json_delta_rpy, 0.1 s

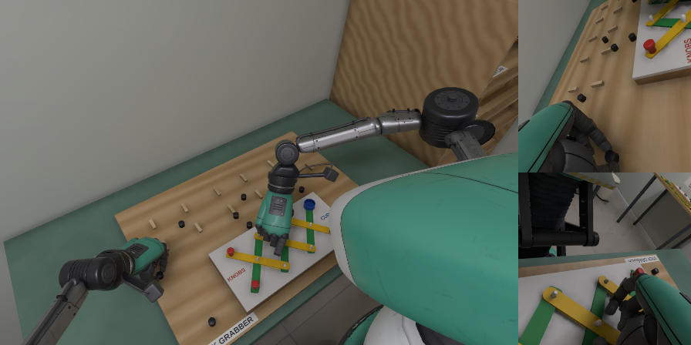R 395 -67 837, 0 -4 -100, -64 76 -3, 16, tips 18 25 107, 17 68 107, 7 44 65, -10 42 58, -22 41 53. L 494 202 826, 1 0 -100, -56 83 -1, 4, tips 15 -33 125, 16 -60 126, 7 -43 75, -10 -40 66, -22 -39 60. Base. Camera 109 220 1502, 54 -41 -73, -59 -81 2

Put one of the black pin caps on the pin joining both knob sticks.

{"right": {"position": {"x": 11.2, "y": -0.2, "z": 12.0}, "rotation": {"roll": 0.5, "pitch": -0.1, "yaw": -4.3}, "grip": 0.19, "middle": {"middle_x": 0.0, "middle_y": 0.3, "middle_z": 1.9}, "ring": {"ring_x": 0.1, "ring_y": -1.0, "ring_z": 3.9}}, "left": {"grip": 0.00, "thumb": {"thumb_x": 0.0, "thumb_y": -4.3, "thumb_z": -0.8}, "index": {"index_x": 1.1, "index_y": 4.6, "index_z": -0.7}, "middle": {"middle_x": 0.5, "middle_y": 0.0, "middle_z": -1.7}, "ring": {"ring_x": -0.1, "ring_y": 0.3, "ring_z": -1.5}, "little": {"little_x": -0.4, "little_y": 0.0, "little_z": -1.3}}}
